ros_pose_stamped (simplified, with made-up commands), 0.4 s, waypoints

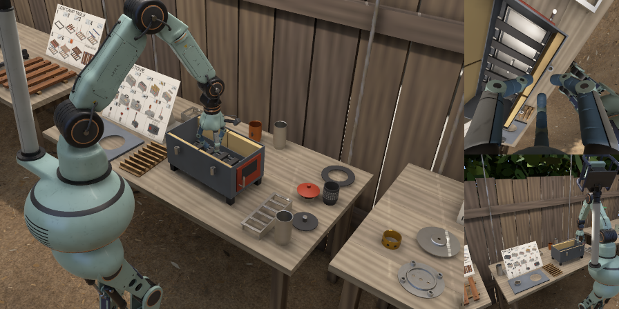R 420 -154 906, 2 -1 -100, -100 9 -2, 33, tips 0 -25 147, 21 13 147, -21 12 146. Base. Camera -692 -1090 1902, 65 49 -58, 61 -79 0
pose: {position: {x: 0.4195, y: -0.1543, z: 0.9063}, orientation: {x: -0.674, y: 0.739, z: -0.007, w: 0.004}}
gripper: {position: 0.0332}
thumb: {thumb_x: 0.0000, thumb_y: -0.0246, thumb_z: 0.1468}
index: {index_x: 0.0214, index_y: 0.0125, index_z: 0.1466}
middle: {middle_x: -0.0210, middle_y: 0.0123, middle_z: 0.1461}
base: {forward: 0.0000, left: 0.0000, turn_left: 0.000}

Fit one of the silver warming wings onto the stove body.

pose: {position: {x: 0.4396, y: -0.1641, z: 0.9063}, orientation: {x: -0.676, y: 0.737, z: -0.007, w: 0.004}}
gripper: {position: 0.0610}
thumb: {thumb_x: 0.0000, thumb_y: -0.0426, thumb_z: 0.1468}
index: {index_x: 0.0365, index_y: 0.0215, index_z: 0.1466}
middle: {middle_x: -0.0370, middle_y: 0.0212, middle_z: 0.1471}
base: {forward: 0.0004, left: -0.0004, turn_left: 0.000}
